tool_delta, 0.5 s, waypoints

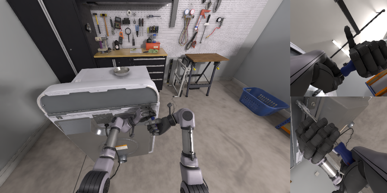R -3 467 302, -94 -21 -26, -23 97 8, 14, tips 6 9 124, 21 39 66, 5 37 65, -11 35 61, -27 37 55. L 57 485 394, 98 3 18, -3 100 -1, 0, tips 14 -46 122, 21 -50 125, 5 -47 124, -11 -47 121, -30 -57 109. Base. Head 0 40. Camera 1385, 0 64 76, 100 0 0

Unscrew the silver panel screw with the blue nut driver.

R504501502498495497504t500499500i500503494m500504498r500504497l500499499 L495494491499499500501t507465477i498521489m500508495r501506498l500502500 B500500500 E502501
